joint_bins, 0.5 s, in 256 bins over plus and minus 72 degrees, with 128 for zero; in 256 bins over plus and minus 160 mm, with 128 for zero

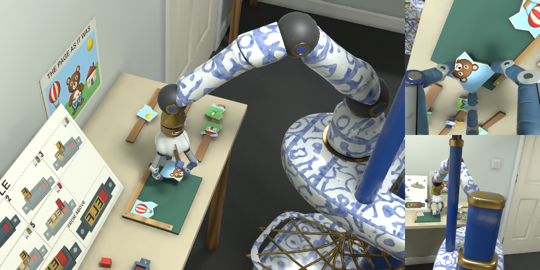R joints -58 41 -13 93 12 47 17, 394 379 50, 0 0 -100, 92 39 0, 66, tips 0 -40 146, 36 21 147, -36 21 146. Torso joints 503. Camera -217 1093 1164, 41 -56 -72, -78 -63 5

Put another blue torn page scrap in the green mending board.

126 138 131 111 126 134 126 92 128 128 128 128 128 128 128 128 128 128
